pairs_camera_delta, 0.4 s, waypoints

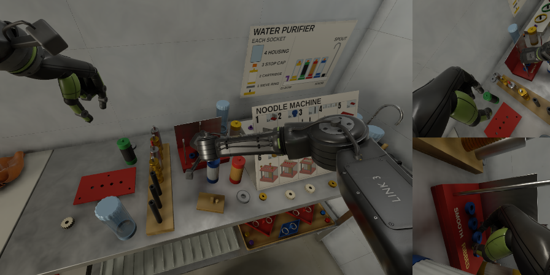R 2 53 729, 39 31 87, -72 -48 50, 10, tips 15 28 124, 16 62 125, 6 45 63, -10 43 56, -22 42 50. L -244 -61 390, 0 72 69, -20 68 -70, 19, tips 15 -23 125, 15 -70 125, 6 -43 75, -10 -40 66, -22 -39 59. Base. Head 2 43. Camera 1403, 0 -72 -69

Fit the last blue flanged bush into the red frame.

R: position x=+1 y=+3 z=+2 rotation rx=-0.3 ry=+0.0 rz=+0.0 grip=+2 thumb thumb_x=+0 thumb_y=-2 thumb_z=+0 index index_x=+0 index_y=+2 index_z=+0 middle middle_x=+0 middle_y=-1 middle_z=+0 ring ring_x=+0 ring_y=+0 ring_z=+0 little little_x=+0 little_y=+0 little_z=+0 | L: position x=+0 y=+0 z=+0 rotation rx=+0.0 ry=+0.0 rz=+0.0 grip=-1 thumb thumb_x=+0 thumb_y=+0 thumb_z=+0 index index_x=+0 index_y=+0 index_z=+0 middle middle_x=+0 middle_y=+0 middle_z=+0 ring ring_x=+0 ring_y=+0 ring_z=+0 little little_x=+0 little_y=+0 little_z=+0 | base forward=+0 left=+0 turn_left=+0.0
